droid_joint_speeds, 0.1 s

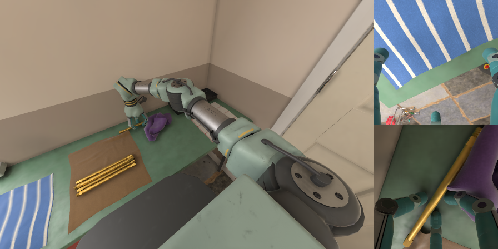R joints 88 10 -100 45 -115 94 8, 666 -113 756, 7 0 -100, -100 1 -7, 29, tips 0 -23 147, 19 12 147, -20 12 146. L joints 37 83 -36 120 -132 115 -94, 346 446 790, 0 0 -100, 0 -100 0, 142, tips 0 82 147, 71 -41 147, -71 -41 147. Torso joints 224. Base. Head -35 45. Camera 91 -45 1262, 58 -41 -71, -57 -82 0

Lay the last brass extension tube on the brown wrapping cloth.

[-0.01, -0.05, 0.00, -0.13, 0.02, 0.01, -0.08, 0.79, 0.000, 0.000, 0.000, 0.000, 0.000, 0.000, 0.000, 0.000, 0.000, 0.00, 0.00, 0.00, 0.00, 0.00, 0.00, 0.00, 0.00, 0.000, 0.000, 0.000, 0.000, 0.000, 0.000, 0.000, 0.000, 0.000, 0.000, 0.000, 0.000, 0.00, 0.00, 0.00]
